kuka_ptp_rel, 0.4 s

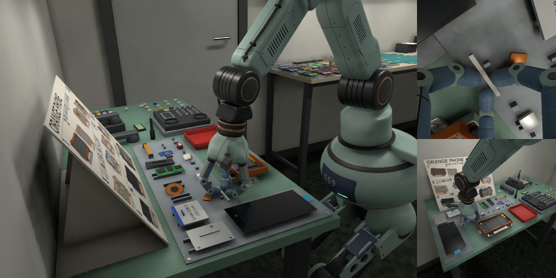R joints -14 19 103 -8 39 78, 490 110 1, 14 0 -99, 50 -86 8, 14, tips 0 -15 132, 13 7 132, -13 7 133. Torso joints 119. Base. Camera 739 673 394, -34 -86 -38, -92 38 -4

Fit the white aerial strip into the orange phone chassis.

GRIP(6.8)
SET_thumb({thumb_x 0.0, thumb_y 2.3, thumb_z 0.5})
SET_index({index_x -2.2, index_y -0.8, index_z 0.4})
SET_middle({middle_x 2.4, middle_y -0.7, middle_z 0.1})
